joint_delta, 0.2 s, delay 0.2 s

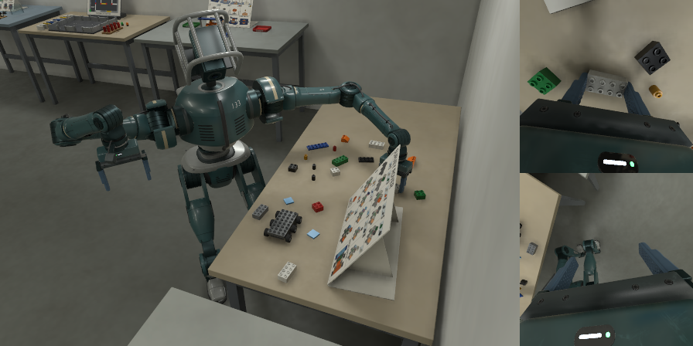R joints 140 69 -109 104 -66 112 -143, 369 -361 306, 0 0 -100, 0 -100 0, 110. L joints 78 79 -89 77 90 -78 -68, 421 561 16, 0 0 -100, -91 -41 -1, 63. Torso joints 305. Base. Camera 1444 -289 996, -78 25 -58, 35 93 -7

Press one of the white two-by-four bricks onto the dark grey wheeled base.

R500500500500500500500500 L511505509506497481502490
